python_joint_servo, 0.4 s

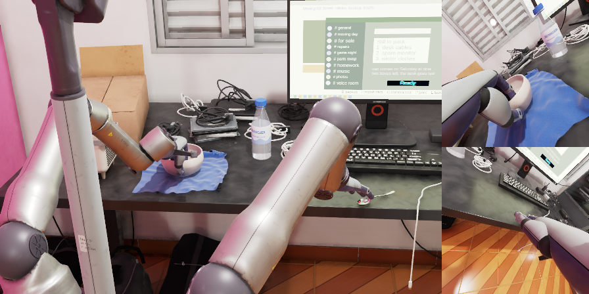R joints 9 44 106 -115 22 110, 629 -289 782, -5 0 -100, 96 -26 -5, 34, tips 61 114 82, 33 159 106, 5 170 111, -22 160 106. L joints 3 57 90 -144 34 137, 749 211 793, 32 7 -95, -92 -22 -32, 2, tips 17 -39 136, 23 -59 137, 5 -56 136, -13 -59 133. Camera -775 -554 1675, 83 35 -43, 36 -93 -5
right.servo_j([0.153, 0.764, 1.857, -2.006, 0.386, 1.912])
right.gripper.move(0.034)
right.move_thumb(0.061, 0.114, 0.082)
right.move_index(0.033, 0.159, 0.106)
right.move_middle(0.005, 0.170, 0.111)
right.move_ring(-0.022, 0.160, 0.106)
left.servo_j([0.057, 1.001, 1.575, -2.513, 0.589, 2.398])
left.gripper.move(0.002)
left.move_thumb(0.017, -0.039, 0.136)
left.move_index(0.023, -0.059, 0.137)
left.move_middle(0.005, -0.056, 0.136)
left.move_ring(-0.013, -0.059, 0.133)

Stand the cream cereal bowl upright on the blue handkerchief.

right.move_index(0.034, 0.159, 0.106)
right.move_ring(-0.023, 0.160, 0.106)
left.gripper.move(0.024)
left.move_thumb(0.017, -0.028, 0.136)
left.move_index(0.024, -0.072, 0.138)
left.move_middle(0.005, -0.071, 0.137)
left.move_ring(-0.014, -0.070, 0.133)
